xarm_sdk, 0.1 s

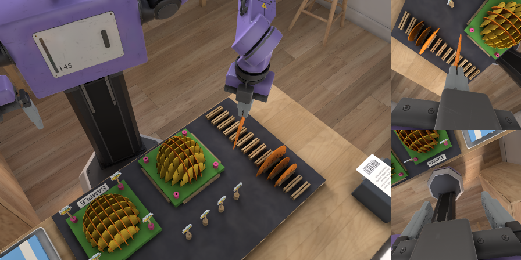R 340 -199 302, 0 0 -100, 0 -100 0, 94. L 466 289 234, 0 0 -100, -74 -68 0, 1. Base. Camera 847 -24 847, -51 24 -82, 44 90 -1
right.set_servo_cartesian([339.5, -199.2, 301.8, 180.0, 0.0, -0.1])
right.set_gripper_position(850)
left.set_servo_cartesian([466.2, 289.1, 233.6, -179.7, 0.1, -47.3])
left.set_gripper_position(13)
base.move(0.0, 0.0, 0.0)

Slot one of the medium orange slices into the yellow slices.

right.set_servo_cartesian([339.7, -199.4, 301.7, 180.0, 0.0, -0.1])
left.set_servo_cartesian([458.9, 260.5, 244.5, -180.2, 0.0, -35.8])
left.set_gripper_position(0)
base.move(-0.1, 0.0, 0.0)
